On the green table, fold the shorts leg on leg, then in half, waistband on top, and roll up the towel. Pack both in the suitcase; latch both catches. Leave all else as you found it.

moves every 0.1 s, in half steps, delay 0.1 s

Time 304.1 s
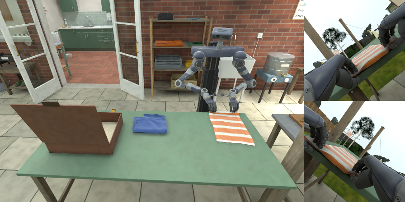C531 R647732578511578439511438422006t518544620i520564624m504565624r487564622l472566610e578705680 L689732576480577439520564574014t515468624i521440625m504438625r487440621l472438610e773702666

Rt501516493i500486496l500498500 Lt500498500i500501500m500502500r501500500l500500499
Lt500495499i500503500r500504500l500504500
Rr500498500l500498500 Lt500501500i500499500r500498500l500498500
Rt501517492i500485495m501493498 Lt500497500i500501500r500504500l500504500
Lt500494499i500503499m500501500
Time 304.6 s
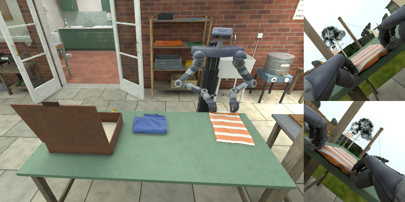C531 R648732577512577438510437423005t518544620i521564625m504563624r487561622l472562610e578705680 L689732576480578440520563575007t515463624i521442625m504441625r487443621l472440609e773702666

Rt500516493i499486496r500498499l500499500 Lt500495499
Lr500502500l501502500
Rt500515493 Lm500502499r500502500
Rt500514494i500487496m500494498r500498500l500499500 L500502502490500500500t500499500i500501500m500501500r500501500l501500500
Rt500512495i500488497 L501506504478500501500t500502500i500499500m500499500r500496500l500496500e498502509
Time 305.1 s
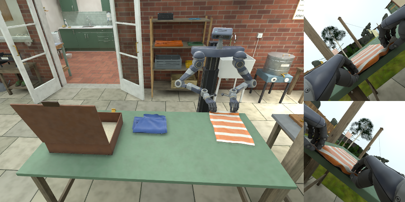C531 R647732577512577438510437423004t518544621i520563625m504563624r487560622l472561610e578705680 L689732576480578440520563575003t515461624i521443625m504441625r488446622l473445609e773702666

Rt500511496i500489497m500494499 L501508506474500502500t500506500i500496500m500498500r500493500l500494500
Rt499510496m500495499l500499500 L501508506474500502500t500505500i500497500m500499500l500494500
Rt499509497i500490497r500498500 L499506504474500502500
Rt499507498i500492498l500498500 L499504502474500502500t500500501i500501500m500501500r500500499l500499500
